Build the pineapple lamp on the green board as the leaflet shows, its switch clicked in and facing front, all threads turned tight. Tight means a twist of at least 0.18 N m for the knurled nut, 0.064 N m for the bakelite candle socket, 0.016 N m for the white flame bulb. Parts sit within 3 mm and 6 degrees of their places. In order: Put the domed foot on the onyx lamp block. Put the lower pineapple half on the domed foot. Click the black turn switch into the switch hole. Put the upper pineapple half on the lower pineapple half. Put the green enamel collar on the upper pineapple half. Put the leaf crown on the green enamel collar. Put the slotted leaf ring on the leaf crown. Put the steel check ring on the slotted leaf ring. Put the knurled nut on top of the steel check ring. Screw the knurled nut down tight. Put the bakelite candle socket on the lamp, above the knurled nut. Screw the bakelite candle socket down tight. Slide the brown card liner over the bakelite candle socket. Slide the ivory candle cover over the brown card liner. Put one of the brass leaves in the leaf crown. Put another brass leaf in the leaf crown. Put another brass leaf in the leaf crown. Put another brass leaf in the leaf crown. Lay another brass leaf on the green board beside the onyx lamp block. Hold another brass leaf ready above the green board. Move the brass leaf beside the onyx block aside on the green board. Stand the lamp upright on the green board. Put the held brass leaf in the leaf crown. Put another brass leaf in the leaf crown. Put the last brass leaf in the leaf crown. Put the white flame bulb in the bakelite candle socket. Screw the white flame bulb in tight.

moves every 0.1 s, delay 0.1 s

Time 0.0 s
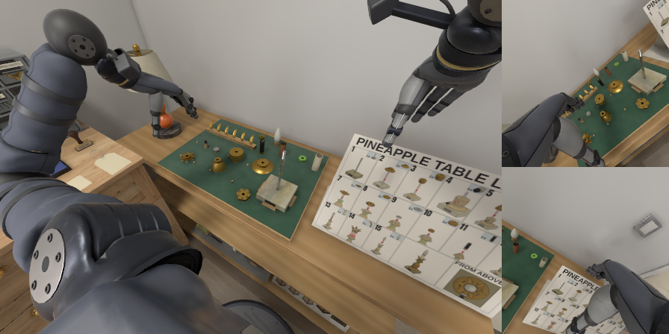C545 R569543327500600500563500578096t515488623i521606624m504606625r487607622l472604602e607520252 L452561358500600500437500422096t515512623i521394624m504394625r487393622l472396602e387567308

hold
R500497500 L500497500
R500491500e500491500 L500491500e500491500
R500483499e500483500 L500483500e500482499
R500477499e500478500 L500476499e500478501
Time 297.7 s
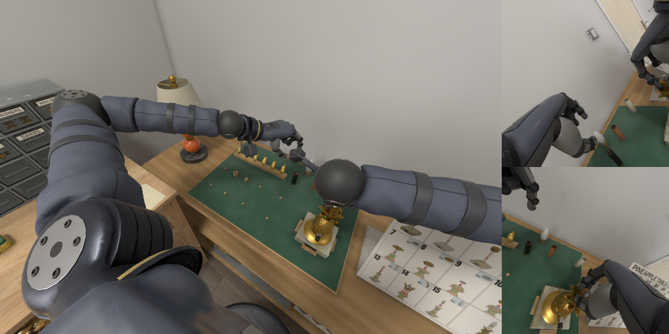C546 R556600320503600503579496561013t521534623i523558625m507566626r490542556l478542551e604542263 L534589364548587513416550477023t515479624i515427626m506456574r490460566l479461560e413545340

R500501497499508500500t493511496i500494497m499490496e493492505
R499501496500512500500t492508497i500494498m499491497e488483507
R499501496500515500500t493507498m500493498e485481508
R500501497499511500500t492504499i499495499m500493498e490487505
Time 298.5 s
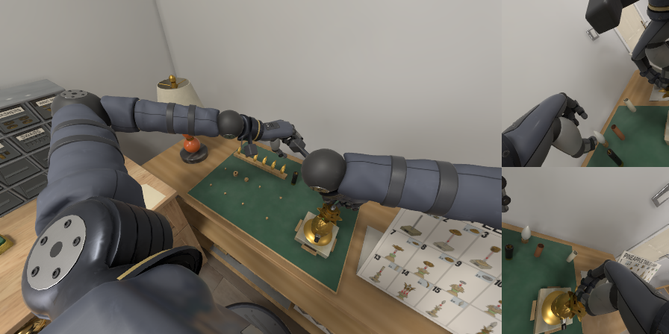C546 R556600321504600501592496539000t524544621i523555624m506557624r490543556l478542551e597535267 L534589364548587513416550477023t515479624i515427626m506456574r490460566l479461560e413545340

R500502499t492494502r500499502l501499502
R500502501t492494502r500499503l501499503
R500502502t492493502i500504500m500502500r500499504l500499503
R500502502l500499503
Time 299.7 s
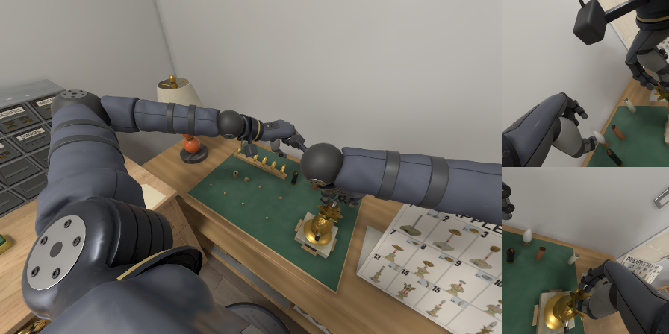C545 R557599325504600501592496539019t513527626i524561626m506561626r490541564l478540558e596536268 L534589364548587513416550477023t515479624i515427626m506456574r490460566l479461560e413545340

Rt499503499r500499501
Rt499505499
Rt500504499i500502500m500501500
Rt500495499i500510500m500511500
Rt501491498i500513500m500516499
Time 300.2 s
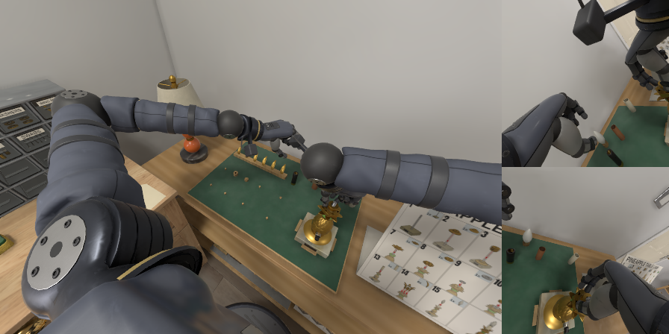C545 R557599325504600501592496539020t513527625i524562626m506562625r490540566l479539559e596536268 L534589364548587513416550477023t515479624i515427626m506456574r490460566l479461560e413545340

Rt501490498m500511500
Rt502495499m500504500
Rt502500500m500499500
Rt501502501m500499500
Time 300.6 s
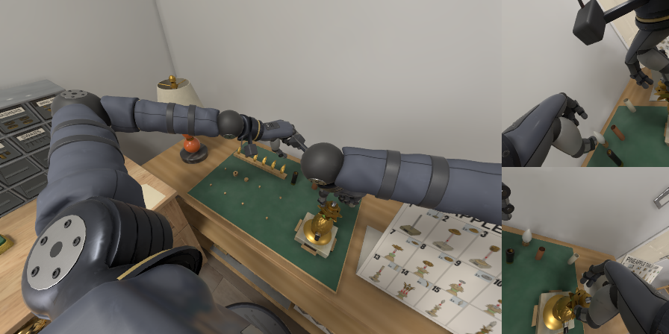C545 R557599325504600501592496539041t514518623i524574626m506575625r490540566l479539559e596536268 L534589364548587513416550477023t515479624i515427626m506456574r490460566l479461560e413545340

hold
hold
R500500499500499500500
R500500498500498500500
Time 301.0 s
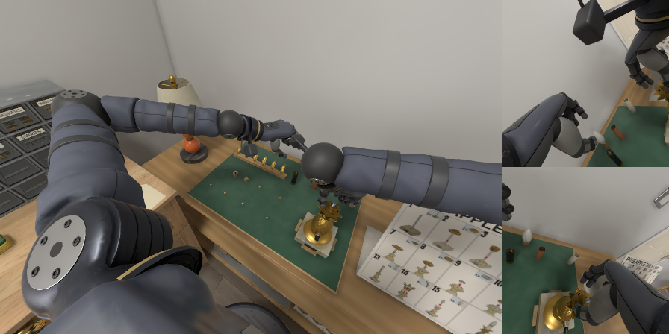C545 R557599325504600501592496539039t515520624i524574626m506574625r490540566l479539559e596536268 L534589364548587513416550477023t515479624i515427626m506456574r490460566l479461560e413545340

R500500497500497500500
R501501497500496500500
R501501497500495500500
R500500496500495500500
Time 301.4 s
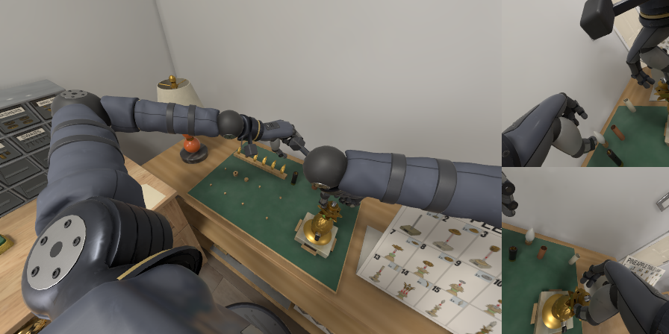C545 R557600323504600501590496544039t515520624i524574626m506574625r490540566l479539559e597535267 L534589364548587513416550477023t515479624i515427626m506456574r490460566l479461560e413545340

R500500496500495500500
R500500497500495500500
R500500497500496500500
R500500496500496500500
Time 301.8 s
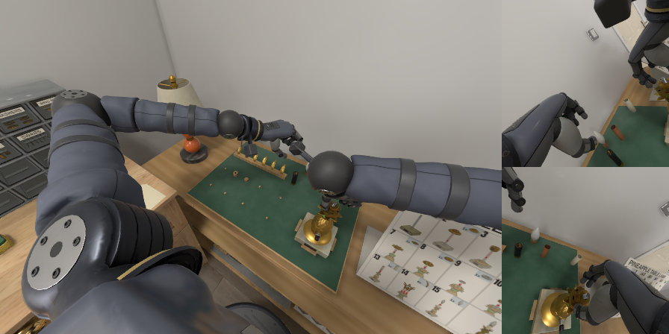C545 R557600322504600502586496551039t515520624i524574626m506574625r490540566l479539559e599535266 L534589364548587513416550477023t515479624i515427626m506456574r490460566l479461560e413545340

R501501496500495500500
R501501497500495500500
R500500497500496501500
R500500496500495501500
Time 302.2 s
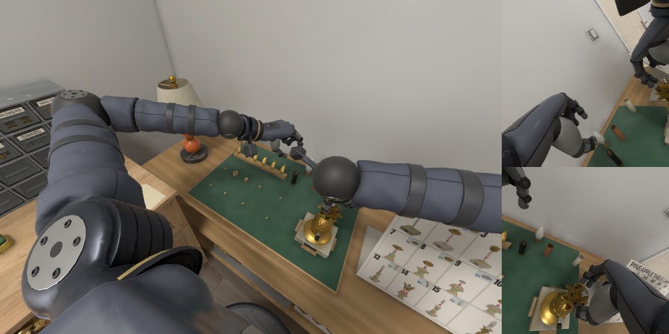C545 R557600321503600502583496556039t515520624i524574626m506574625r490540566l479539559e601535264 L534589364548587513416550477023t515479624i515427626m506456574r490460566l479461560e413545340

R500500497500492500500
R501500498500489500500
R501500499500486500500
R501500500500483500500e512496487
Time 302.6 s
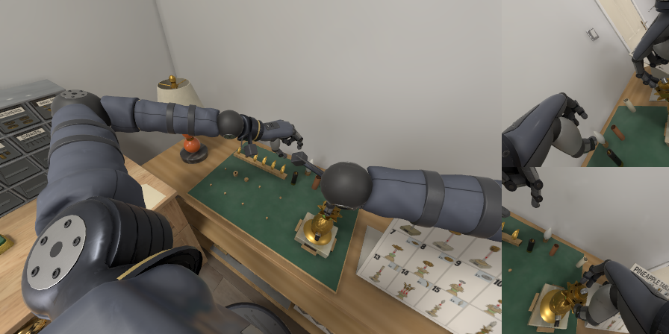C545 R557600320503600502574497567039t515520624i524574626m506574625r490540566l479539559e604535261 L534589364548587513416550477023t515479624i515427626m506456574r490460566l479461560e413545340

R500500500500482500500
R500499500501482500500
R500500500500482500500
R501500500500482500500
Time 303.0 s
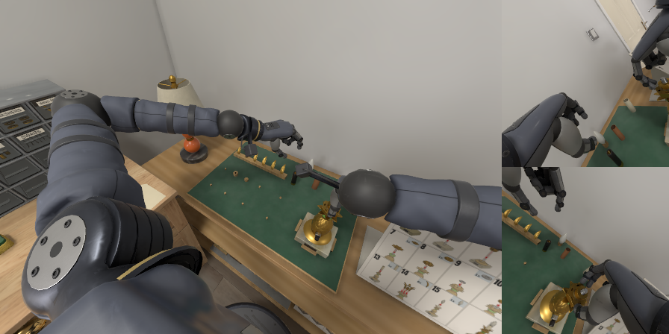C545 R557600320502600503553496584039t515520624i524574626m506574625r490540566l479539559e609534256 L534589364548587513416550477023t515479624i515427626m506456574r490460566l479461560e413545340

R501500500500482501500
R501500500500483501500e511499485
R501500500500486500500
R500500500500489500500
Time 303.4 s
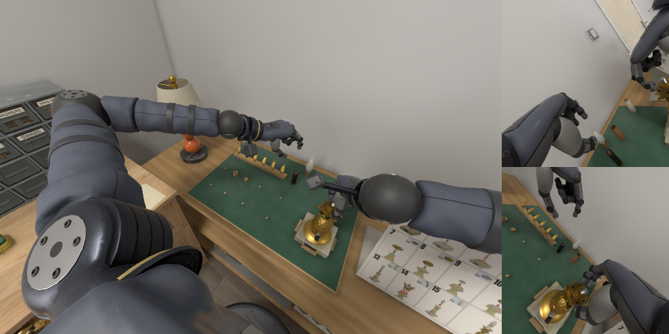C545 R557600320501600503530497595039t515520624i524574626m506574625r490540566l479539559e614534250 L534589364548587513416550477023t515479624i515427626m506456574r490460566l479461560e413545340

R500500500500492500500
R500500500500495500500
R500500500500497500500
hold
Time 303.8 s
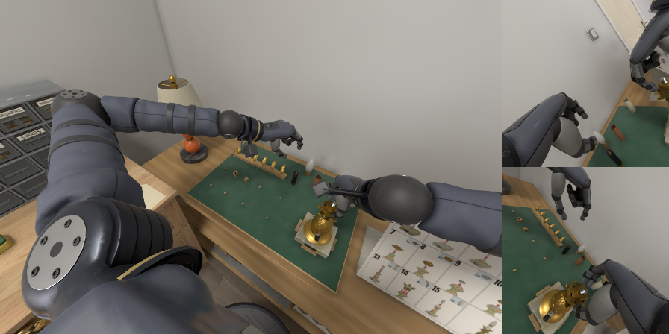C545 R557600320501600503519497598039t515520624i524574626m506574625r490540566l479539559e616535247 L534589364548587513416550477023t515479624i515427626m506456574r490460566l479461560e413545340

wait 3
Rt500505500i500494500m500495500
R499499499
Ri500493500m500495500
Rt500504500i500493499m500495500
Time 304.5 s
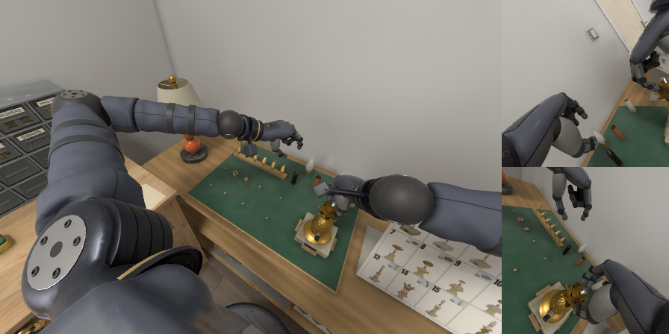C545 R557600320501600503519497598032t515523624i524569626m506570625r490540566l479539559e616535247 L534589364548587513416550477023t515479624i515427626m506456574r490460566l479461560e413545340

Rt500504500i500498499m500495500
Rt500504500m500495500
Rt500504500m500498500
R500500499500501500500t500505500i499500500m500501500
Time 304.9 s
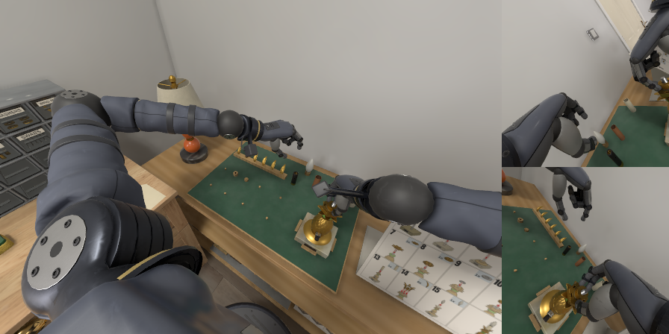C546 R557600320501600503519497598024t515527624i524567625m506565626r490540566l479539559e616535247 L534589364548587513416550477023t515479624i515427626m506456574r490460566l479461560e413545340

R500500499501508500500t500501499m500498499
R500500499501515500500t501514495i499492498m500491496r500500499l500500499
R500500500500518501500t503527489i498484495m499484493r500500497l500500497
R499499500500519500500t504532486i497482494m499482492l501500497e488496515
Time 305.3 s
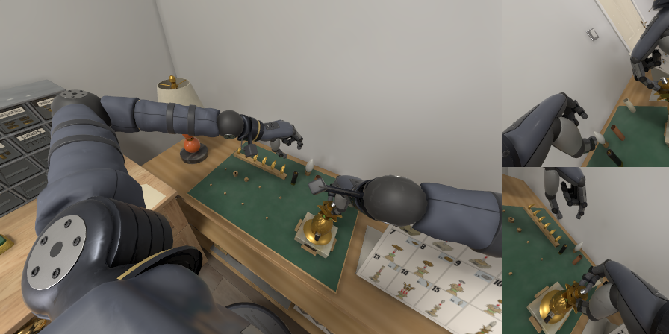C545 R557600320501600504530496595021t515530624i524568625m506565625r490540566l479539559e615535249 L534589364548587513416550477023t515479624i515427626m506456574r490460566l479461560e413545341

R499499499500519500500r500500497
R499499499500517500500t508535484i497481494m499482492r500500497l501501498
R500499499500511500500i497481493m499481491l500500498
Rt511535483r500500497l500500498
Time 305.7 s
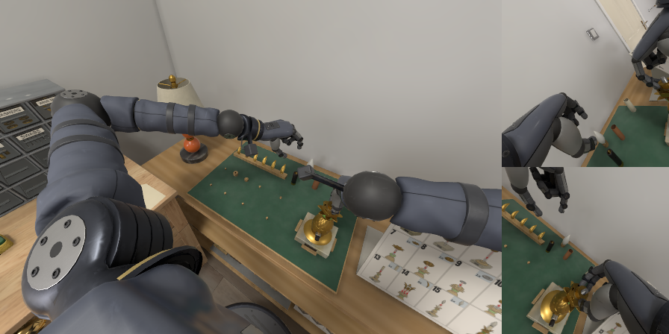C546 R557600320502600504554496584017t510532623i524565625m506564625r490540562l479539556e610534255 L534589364548587513416550477023t515479624i515427626m506456574r490460566l479461560e413545340

Rl500500498
Rt512534483r500501497l500501498
R500499499499501500500
R500499499499507500500
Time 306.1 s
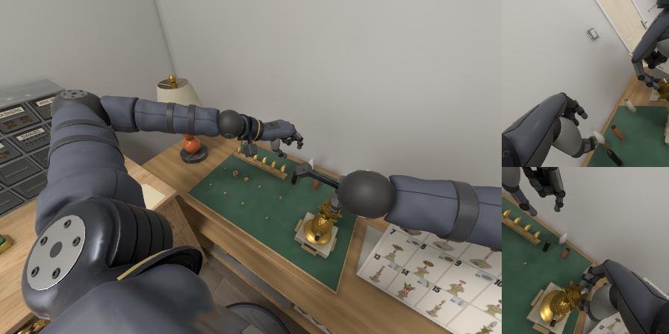C546 R557600320502600504557496582017t510533623i525565625m506564625r490540559l479540553e609534256 L534589364548587513416550477023t515479624i515427626m506456574r490460566l479461560e413545340

R500499498500512500500t513534483r499501498l500501499
R500499499500510500500
R500499499i496480492r500501499l500501499
hold
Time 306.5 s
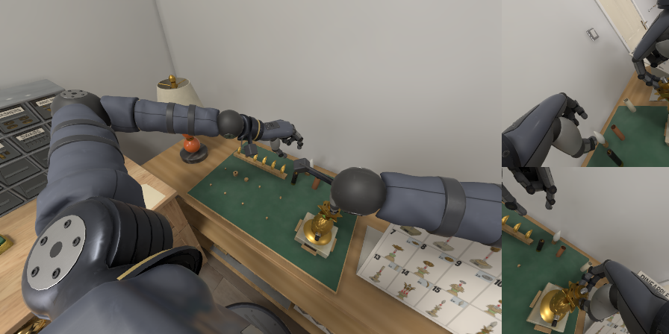C546 R557600319502600503566496575016t510533623i525566625m506563624r490542557l478541552e607535258 L534589364548587513416550477023t515479624i515427626m506456574r490460566l479461560e413545340

Rt515533484i496479492r500502499
Rt512526489i497484494m500487494r500501499
Rt504509498i498495499m500496499r499500500
Rt499499500i499501500m500501500r500499500
Rt499498500i499502500m500502500
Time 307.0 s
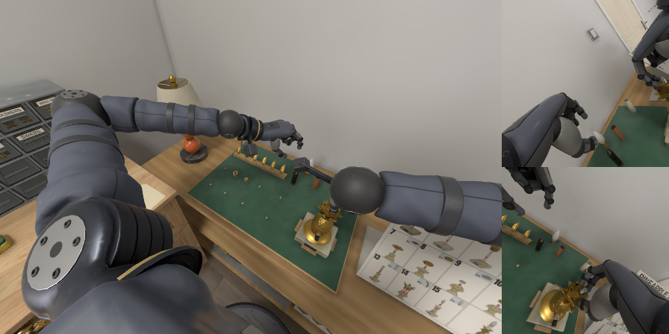C545 R557600319502600503567496574017t510532623i525567625m506563625r490542556l478542551e607535258 L534589364548587513416550477023t515479624i515427626m506456574r490460566l479461560e413545340

Rt500497500i500503500m500503500
Rt501496500i500503500m500504500
Rt503490501i499509500m500510500r500499502l501498502
Rt504491501i499506500r500498506l501497503
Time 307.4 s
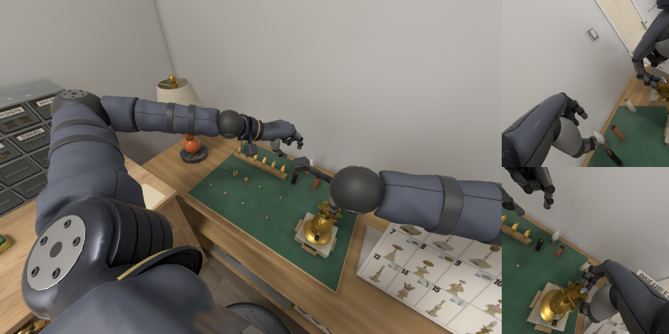C545 R557600319502600503567497574026t510528623i525571625m506568625r490542556l478541551e607534259 L534589364548587513416550477023t515479624i515427626m506456574r490460566l479461560e413545340

Ri499502500m500505500r500499505l500498505
Rt502497500i499498500
Rm500499500r500500502l500500503
Rt501499500i500499500r500500502
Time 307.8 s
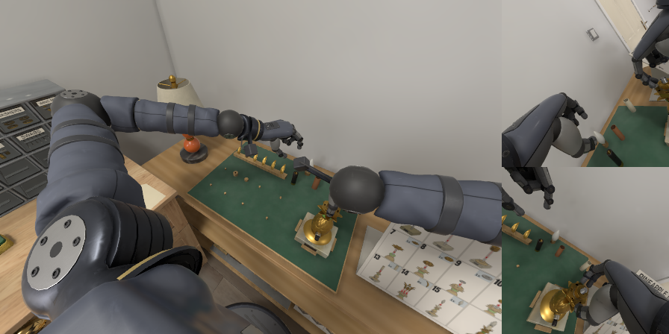C545 R557600319502600503567497574039t514520624i524574625m506574625r490540562l478539557e607534259 L534589364548587513416550477023t515479624i515427626m506456574r490460566l479461560e413545340

Rr500500502l501500502
Rr500500502
Rr500500502l500500502
Rr500500502
hold
R500498500m500501500 L501501500t500499500i500502500
R500492500 L503506503500500501500
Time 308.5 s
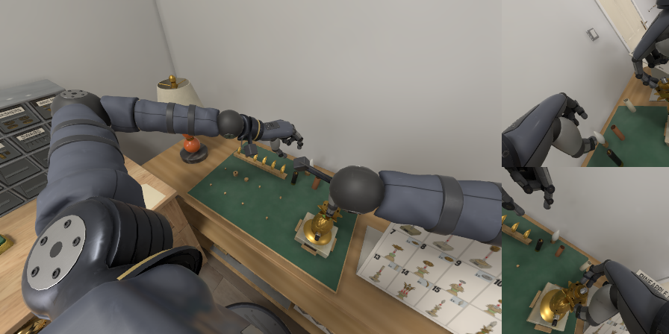C545 R557600319502600503567497574039t515520624i524574625m506574625r490540566l478539560e607534259 L534589364548587513416550477022t515479624i515427626m506456574r490460566l479461560e413545340

R501484499e500488496 L508514508499499504500t500499500
R506473498501497499500e504482489 L516526515496496512500t500499500
R512465496503493497500e512480479 L523538522494494521500
R522467491508484495500e523484463 L527546525491492527500e567485527
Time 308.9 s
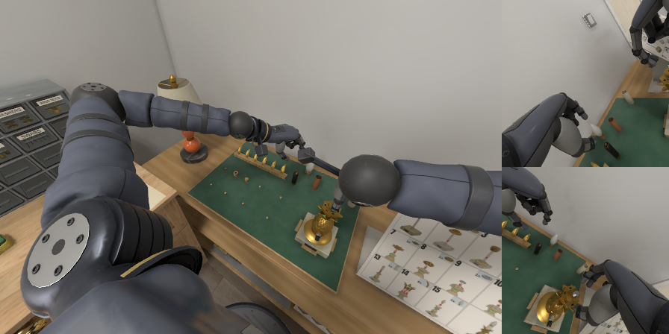C545 R559591319503600504565495576039t515520624i524574625m506575625r490540566l478539560e608530256 L539598369536593511412538472021t515478625i515428626m506456574r490460566l479461560e421543345

R530473487512476493500 L527548524491492527500e570495522
R535477485515472493500 L521544515493494520500e557509515
R536479484516470493500 L512536509496496512500
R535481483516470495500 L503526505498498506500
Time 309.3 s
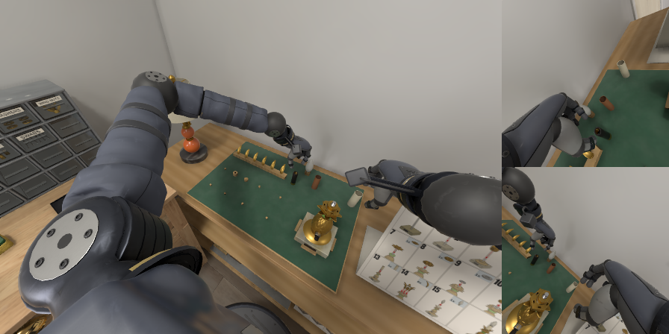C546 R571579315508597525533474591039t515520624i524574625m506575625r490540566l478539560e620527234 L546618377503600501408503461020t515478625i515428626m506456574r490460566l479461560e447540354

R534483484516472497500 L500516502
R533485486514477499500e506516427 L499508500
R530487489511483500500e499508445 L500502500
R522489493506490501500
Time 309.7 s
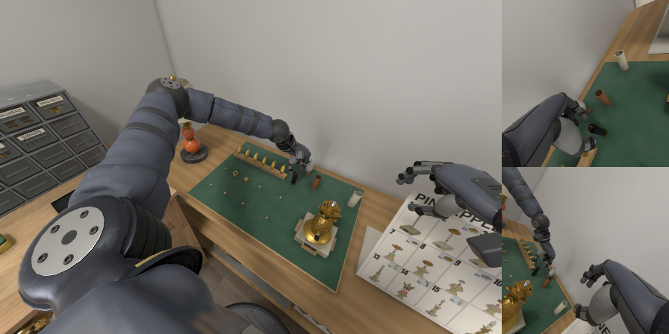C545 R586572309499588547496453588039t515520624i524574625m506575625r490540566l478539560e629536199 L547624378499600500408499460020t515478625i515428626m506456574r490460566l479461560e452544356

R513493497
R506496499501499501500
hold
hold
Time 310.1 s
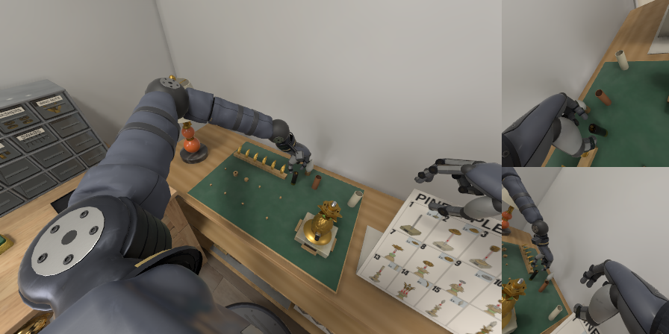C546 R591569307495586550491450586039t515520624i524574625m506575625r490540566l478539560e628536189 L547624378500600500408499460020t515478625i515428626m506456574r490460566l479461560e453544355

hold
L500504500t500497499i500504499
L500509501t500493499i501508499m500500498r500500498l500499498
L500515501t500498500i500503500m499500500r499500500l500499500
